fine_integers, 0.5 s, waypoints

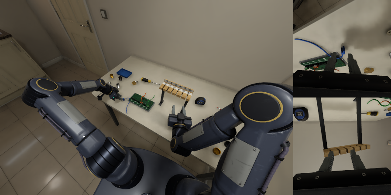R 425 -14 218, 96 20 -18, -20 98 0, 43. L 475 435 52, 38 -33 -87, 65 76 0, 29. Camera 43 30 733, 58 23 -78, 37 -93 0
42527,-1378,21772,-1779,17411,1469,4315,47485,43464,5215,9223,24744,-2474,2879

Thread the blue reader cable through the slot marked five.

42534,-1364,21765,-1784,17414,1466,4314,49034,42360,1887,9136,24781,-2458,2879
